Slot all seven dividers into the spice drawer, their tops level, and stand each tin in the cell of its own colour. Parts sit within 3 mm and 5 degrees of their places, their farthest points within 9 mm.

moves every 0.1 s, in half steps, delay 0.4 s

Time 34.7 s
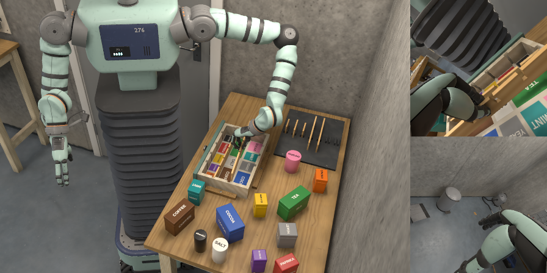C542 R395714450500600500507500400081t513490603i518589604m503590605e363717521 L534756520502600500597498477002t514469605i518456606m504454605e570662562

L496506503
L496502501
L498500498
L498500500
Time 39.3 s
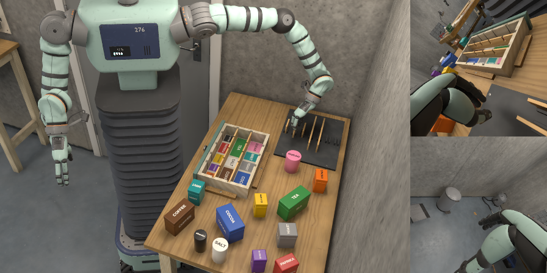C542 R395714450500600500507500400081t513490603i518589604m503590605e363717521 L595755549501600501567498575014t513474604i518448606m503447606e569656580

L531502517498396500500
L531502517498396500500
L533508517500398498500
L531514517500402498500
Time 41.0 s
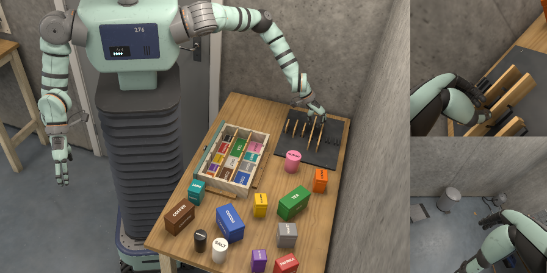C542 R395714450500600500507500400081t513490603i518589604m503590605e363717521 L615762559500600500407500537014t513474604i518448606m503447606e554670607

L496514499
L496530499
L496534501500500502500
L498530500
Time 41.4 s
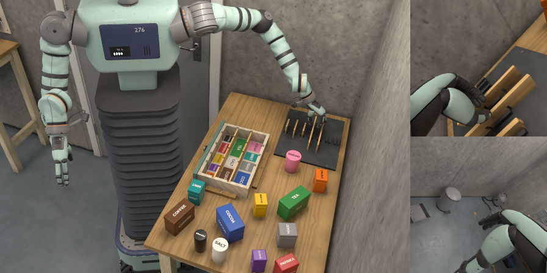C542 R395714450500600500507500400081t513490603i518589604m503590605e363717521 L615762559500600500407500537014t513474604i518448606m503447606e554670607

L498516500
L498502500
hold
Lt500497500i500504500m500504500
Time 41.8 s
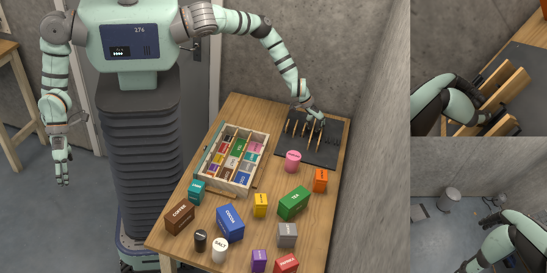C542 R395714450500600500507500400081t513490603i518589604m503590605e363717521 L615769559500600500407500537014t513474604i518448606m503447606e553674605

Lt500495500i500506500m500506500
Li500507500
Lt500495500i500507499m500506499
Lt500495500i500506499m500506499
Lt500498499i500503499m500501499
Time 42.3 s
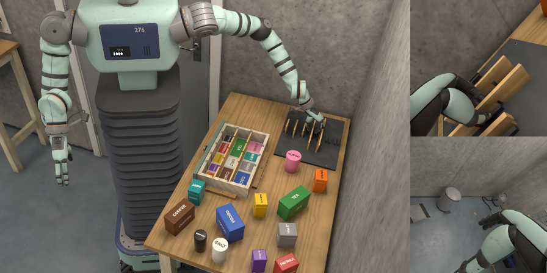C542 R395714450500600500507500400081t513490603i518589604m503590605e363717521 L615770559500600500407500537014t513474604i518448606m503448606e553676604

Lt501493497i500505498m500501499
Lt501490496i499506497
Lm500502499
Lm500503499
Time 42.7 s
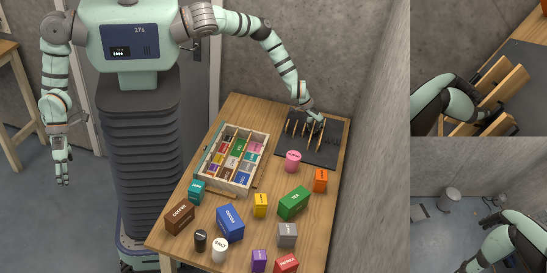C542 R395714450500600500507500400081t513490603i518589604m503590605e363717521 L615770559500600500407499537003t513470605i518455606m503454606e553676604

Li500507498
hold
hold
hold
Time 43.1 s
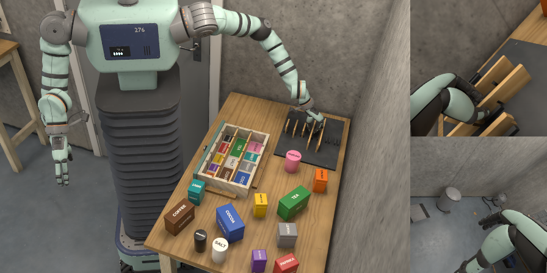C542 R395714450500600500507500400081t513490603i518589604m503590605e363717521 L615770559500600500407499537002t513469604i518455605m503454605e553676604

hold
hold
L498496500
hold
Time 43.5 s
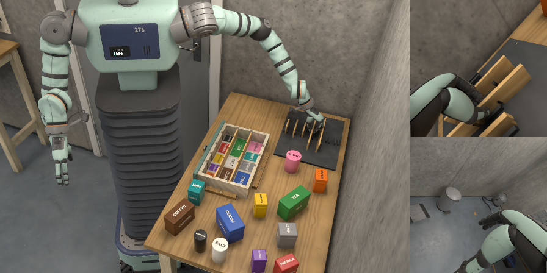C542 R395714450500600500507500400081t513490603i518589604m503590605e363717521 L615770559500600500407500537002t513469604i518455606m503454605e553676604

hold
L498474502
L498448500
L497426496
L492416489498502500500
L475430457498510500500
L460452427500526500500
L457474418500558500500
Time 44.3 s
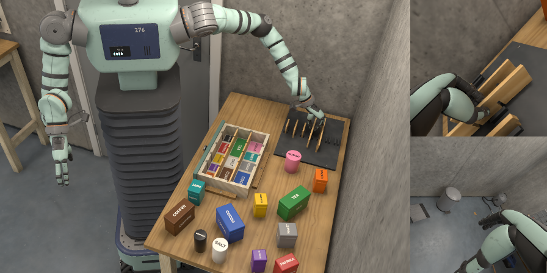C542 R395714450500600500507500400081t513490603i518589604m503590605e363717521 L615765559500600500407500537002t513469604i519455606m503454605e554672606

L457490420500586500500
L459496434500600500500
L463496445500604500500
L464496451498604500500e535468401
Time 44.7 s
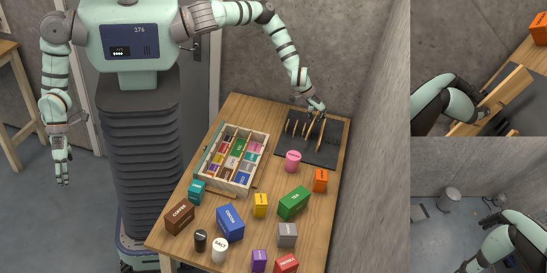C542 R395714451500600500507500400081t513490603i518589604m503590605e363717521 L610751550500600500411500546002t513469604i519455606m503454605e556660607

L461494458500604500500e522496424
L458492462502604502500
L456492464500604502500
L452494467500604500500
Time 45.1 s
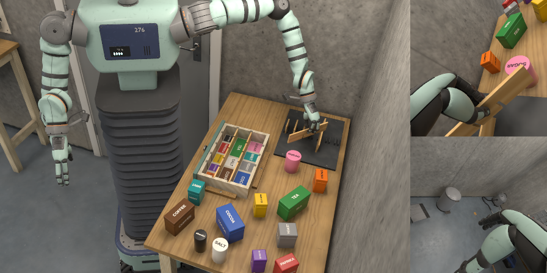C542 R395714450500600500507500400081t513490603i518589604m503590605e363717521 L602750537501600500455500589002t513469604i519455606m503454605e566647589

L451496469502604500500
L447496474502604500500
L444496478500604500500
L443496483500604500500
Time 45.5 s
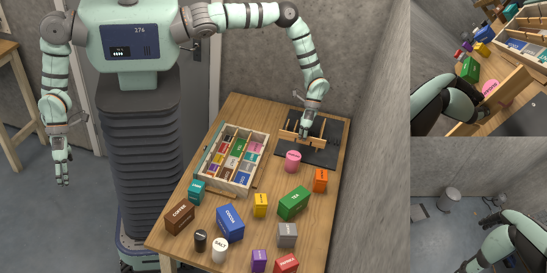C542 R395714450500600500507500400081t513490603i518589604m503590605e363717521 L592750526500600499541501591002t513469604i519455606m503454605e570649575

L442496489502604500500
L440496493502604498500
L439496497502604500500
L439496501502604500500
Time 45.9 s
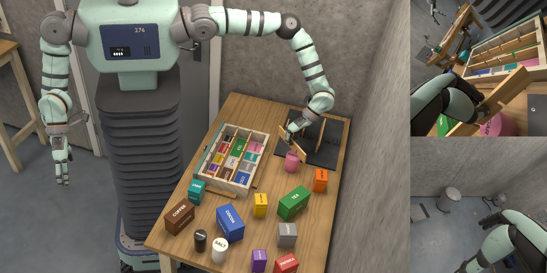C542 R395714450500600500507500400081t513490603i518589604m503590605e363717521 L581750520500600499594500534002t513469604i519455606m503454605e571655565

L440496505500604500500
L441496511500604500500
L441496513500604498500
L438496518500602500500
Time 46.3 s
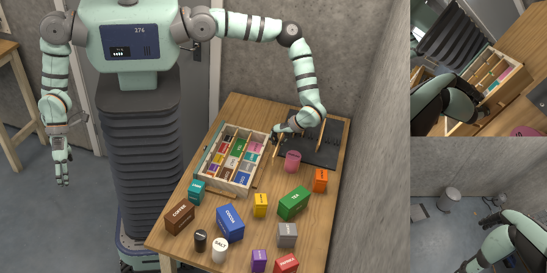C542 R395714450500600500507500400081t513490603i518589604m503590605e363717521 L569750518500600499594499466002t513469604i519455606m503454605e571657556

L433498523502598500500
L420502529500586500500
L412508532500566500500
L431520525500536500500
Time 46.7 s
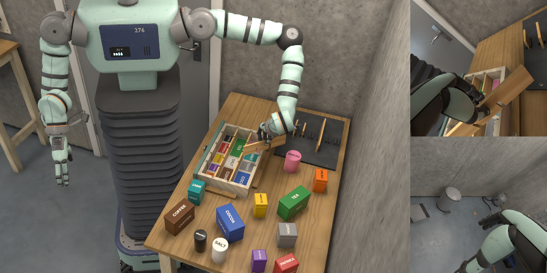C542 R395714450500600500507500400081t513490603i518589604m503590605e363717521 L555750520500600499532499405002t513469604i519455606m503454605e570657549

L458526517t502491497m501504498
L479516509
hold
L498498502
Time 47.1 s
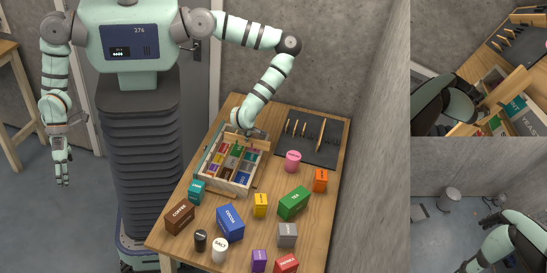C542 R395714450500600500507500400081t513490603i518589604m503590605e363717521 L538751526499600499467499405002t513469604i519455606m503454605e568661543

hold
hold
hold
hold
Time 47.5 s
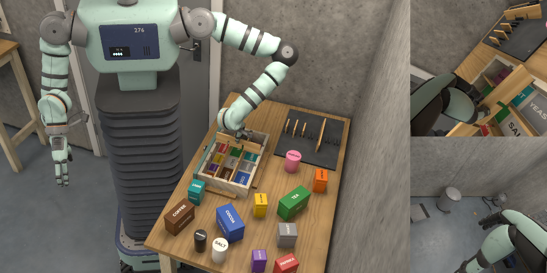C542 R395714450500600500507500400081t513490603i518589604m503590605e363717521 L532755528499600500463499407002t513469604i519455606m504454605e567667541

L501496504
hold
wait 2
L496502501508498497500
L496508499515496494500
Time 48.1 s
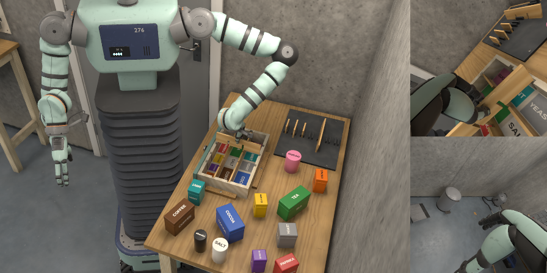C542 R395714450500600500507500400081t513490603i518589604m503590605e363717521 L532755528499600500463499407002t513469604i519455606m504454605e567667541

L497512496512496496500
L498512500
L498510502
L499506504
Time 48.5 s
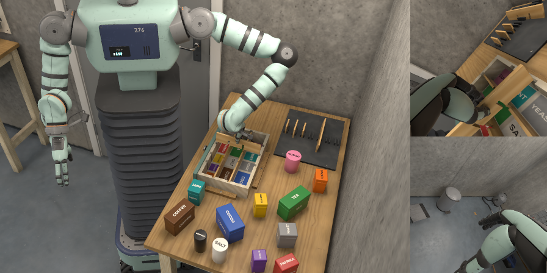C542 R395714450500600500507500400081t513490603i518589604m503590605e363717521 L532756528501600504464504407002t513469604i519455606m504454605e566668540

L498502502
L500502500
L498502500498500498500
L496504503497500496500
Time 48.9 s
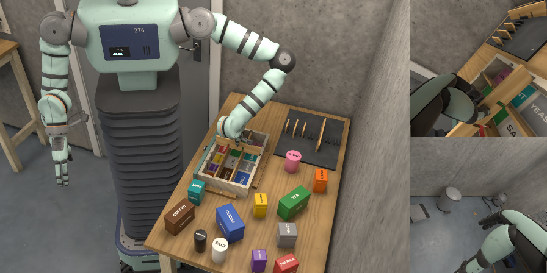C542 R395714450500600500507500400081t513490603i518589604m503590605e363717521 L532759528502600507466507406002t513469604i519455606m504454605e565671537

hold
hold
hold
L498498502500500498500
